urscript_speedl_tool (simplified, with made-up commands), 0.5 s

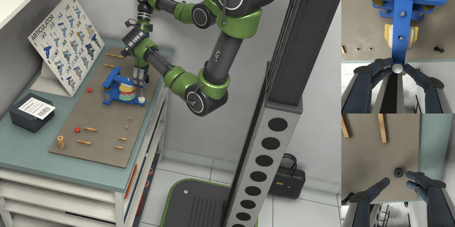R -56 1020 1531, 0 100 0, 20 0 98, 34, tips 0 -26 146, 12 25 147, -12 25 146. L -41 954 1206, 1 100 -2, 31 1 95, 21, tips 0 20 145, 12 -19 146, -12 -19 146. Base. Camera 1947, 5 68 73, 100 -8 0

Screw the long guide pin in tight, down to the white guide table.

right: speedl(in_tool([0.000, 0.000, 0.000, 0.00, 0.00, 0.00]), a=5)
right: rq_move(187)
right: set_thumb([0.000, 0.000, 0.000])
right: set_index([0.000, 0.000, 0.000])
right: set_middle([0.000, 0.000, 0.000])
left: speedl(in_tool([0.001, -0.001, 0.000, 0.00, -0.01, -0.50]), a=5)
left: rq_move(222)
left: set_thumb([0.000, -0.003, -0.002])
left: set_index([0.000, 0.007, -0.002])
left: set_middle([0.000, 0.005, -0.002])
set_base([0.000, 0.000, 0.000])
